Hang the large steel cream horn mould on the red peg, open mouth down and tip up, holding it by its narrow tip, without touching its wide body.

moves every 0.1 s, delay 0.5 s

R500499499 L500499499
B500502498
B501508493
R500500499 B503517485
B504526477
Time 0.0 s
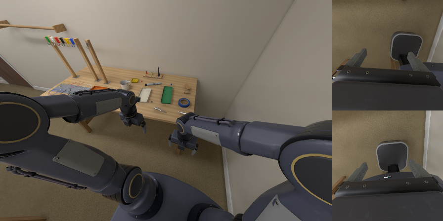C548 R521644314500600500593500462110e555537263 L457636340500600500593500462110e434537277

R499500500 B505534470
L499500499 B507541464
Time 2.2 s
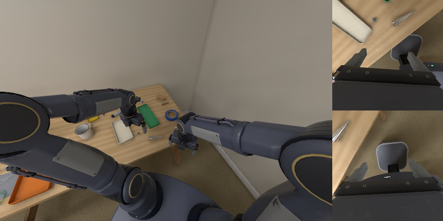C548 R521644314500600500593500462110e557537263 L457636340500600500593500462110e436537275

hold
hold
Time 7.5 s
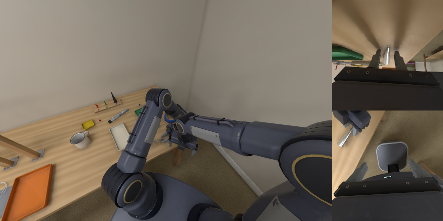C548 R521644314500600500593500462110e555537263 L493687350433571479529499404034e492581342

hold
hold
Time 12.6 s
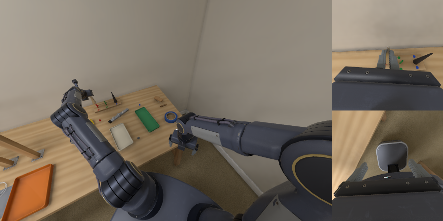C548 R521644314500600500593500462110e555537263 L343646429472563573594501535008e403588324

L501519498500500499500
L501520498
L500519499
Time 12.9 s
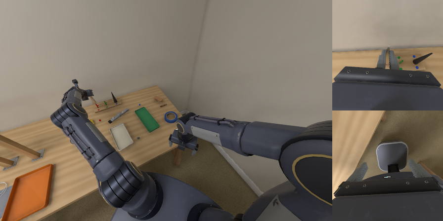C548 R521644314500600500593500462110e555537263 L343646429472563573594501535008e403588324

L501517498
L500511498
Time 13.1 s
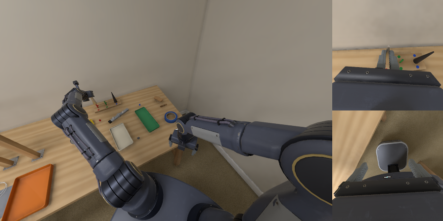C548 R521644314500600500593500462110e555537263 L344649429473563572594500535008e402589324

L501508498
L501504499
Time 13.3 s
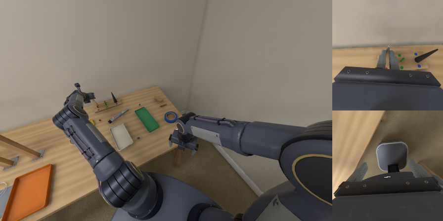C548 R521644314500600500593500462110e555537263 L344654429473564572594499535008e402592325

L501501499
hold
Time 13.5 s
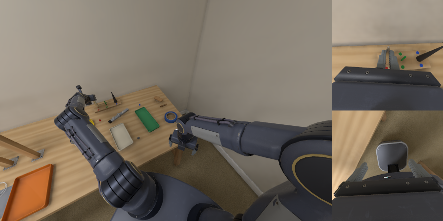C548 R521644314500600500593500462110e555537263 L344658429474564572594499535008e401594325

hold
hold
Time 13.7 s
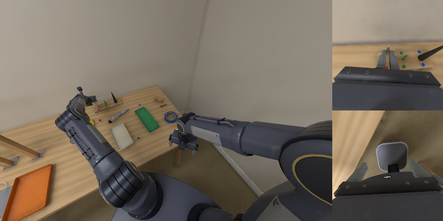C548 R521644314500600500593500462110e555537263 L344661429473564572594499535008e401596325

hold
L500498498
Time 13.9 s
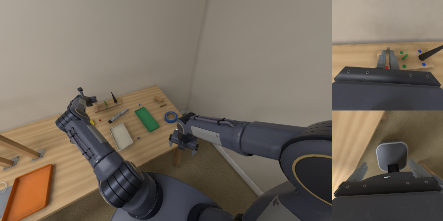C548 R521644314500600500593500462110e555537263 L344662429473564572594499535008e401597325

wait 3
L501498499500500500540
L501498499500500500540
L501498499500500500540
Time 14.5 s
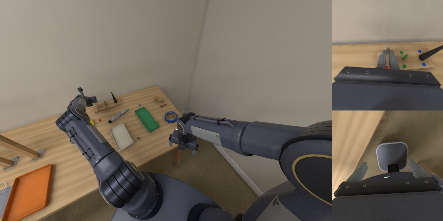C548 R521644314500600500593500462110e555537263 L344662429473564572594499535008e400597325

L500499499500500500535
hold
L501499498
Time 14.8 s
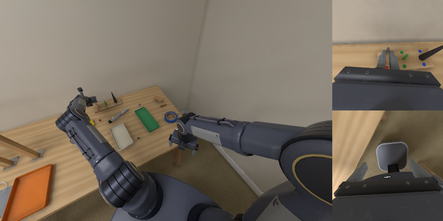C548 R521644314500600500593500462110e555537263 L344662429473564572594499535008e400597325

hold
hold
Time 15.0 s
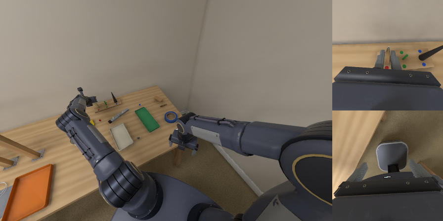C548 R521644314500600500593500462110e555537263 L344662429473564572594499535022e400597325

L502493495
L505485487
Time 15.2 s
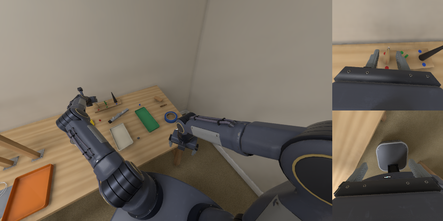C548 R521644314500600500593500462110e555537263 L344662429473564572594499535048e401597325

L508475478
L510468472
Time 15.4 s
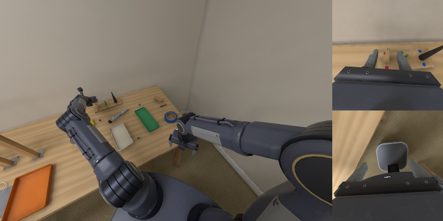C548 R521644314500600500593500462110e555537263 L344662429474564572594499535050e401597325

L510468473
L508477480
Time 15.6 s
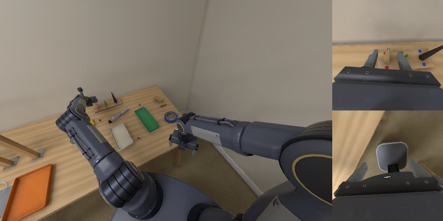C548 R521644314500600500593500462110e555537263 L344662429474564572594499535050e400597325

L505486487
hold
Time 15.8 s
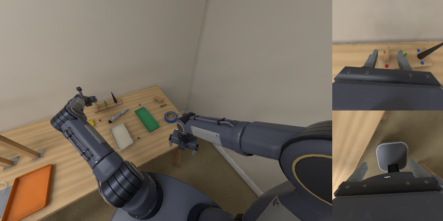C548 R521644314500600500593500462110e555537263 L345658426473564572594499535050e400592323

hold
hold
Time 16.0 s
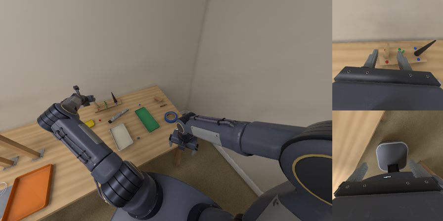C548 R521644314500600500593500462110e555537263 L347651420473564572594499535050e400583318

hold
hold
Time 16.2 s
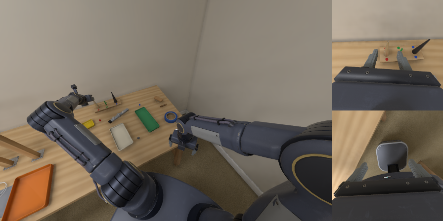C548 R521644314500600500593500462110e555537263 L348647416473564572594499535050e401576313

hold
hold
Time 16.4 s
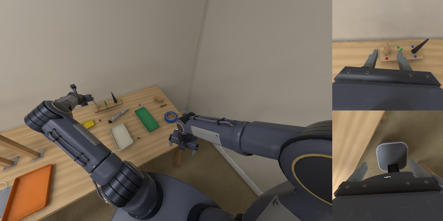C548 R521644314500600500593500462110e555537263 L349646416473564572594499535050e401575312

hold
hold
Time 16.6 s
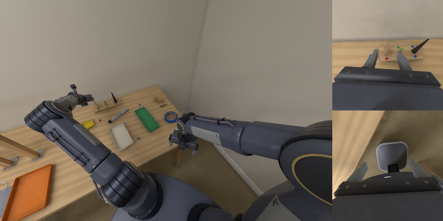C548 R521644314500600500593500462110e555537263 L349646416473564572594499535050e401575312

hold
hold
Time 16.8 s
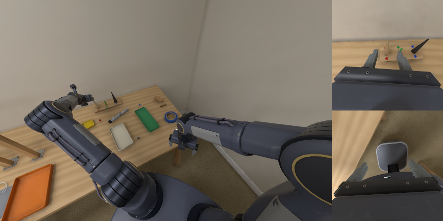C548 R521644314500600500593500462110e555537263 L349646416474564572594499535050e401575312

hold
hold
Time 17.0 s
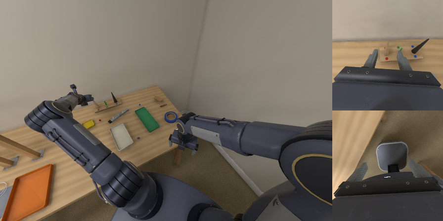C548 R521644314500600500593500462110e555537263 L349646416474564572594499535050e401575312

done
